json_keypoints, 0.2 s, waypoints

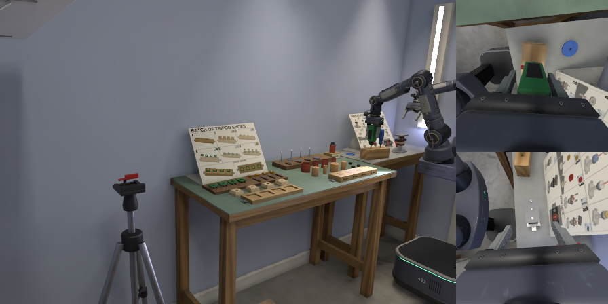R 440 -173 241, -1 57 -82, 100 1 0, 86. L 418 287 160, 0 0 -100, 99 -16 0, 66. Base. Camera -902 2296 548, 81 -54 -23, -55 -84 2
{"right": {"points": [440.7, -241.6, 339.1, 386.6, -173.7, 240.8, 492.6, -172.5, 240.4]}, "left": {"points": [418.1, 287.3, 279.7, 460.3, 280.0, 159.7, 375.7, 293.8, 159.7]}, "base": [0.0, 0.0, 0.000]}

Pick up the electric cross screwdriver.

{"right": {"points": [440.6, -241.5, 339.1, 386.6, -173.6, 240.8, 492.6, -172.4, 240.5]}, "left": {"points": [419.0, 287.4, 280.2, 443.5, 283.0, 160.2, 394.4, 291.0, 160.2]}, "base": [0.1, -0.1, 0.000]}
